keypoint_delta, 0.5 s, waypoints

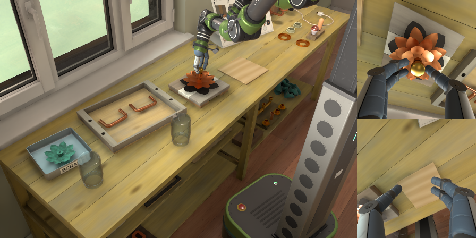R 302 891 1761, 0 100 0, 94 0 33, 59, tips 0 -39 145, 12 38 147, -12 37 147. L 114 930 1484, 1 100 1, -47 1 -88, 32, tips 0 25 146, 12 -23 147, -12 -24 147. Base. Camera 1059, 1 64 76, 100 -1 0

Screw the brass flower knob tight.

R500500500496500498504500501t500500500i500501500m500500500 L499499501559498509441500484t500499500i500500500m500500500
